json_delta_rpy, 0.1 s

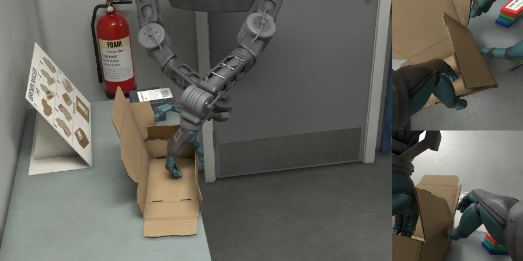R 607 6 910, 76 -43 -48, 13 -62 77, 61, tips 18 8 125, 19 84 125, 4 84 125, -12 84 122. L 678 114 850, -20 28 -94, -47 81 34, 62, tips 15 -10 124, 16 -87 125, 3 -86 125, -12 -85 122. Base. Camera 2157 675 1897, -81 -29 -51, -31 95 -5

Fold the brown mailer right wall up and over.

{"right": {"position": {"x": 3.3, "y": 1.2, "z": 0.0}, "rotation": {"roll": -2.0, "pitch": 2.4, "yaw": 3.1}, "grip": 0.53, "thumb": {"thumb_x": -3.8, "thumb_y": 6.3, "thumb_z": 0.1}, "index": {"index_x": -0.6, "index_y": -3.5, "index_z": -0.1}, "middle": {"middle_x": 0.0, "middle_y": -1.0, "middle_z": 0.0}}, "left": {"position": {"x": -0.9, "y": 0.6, "z": 0.4}, "rotation": {"roll": -1.3, "pitch": 0.0, "yaw": -0.3}, "grip": 0.62}}
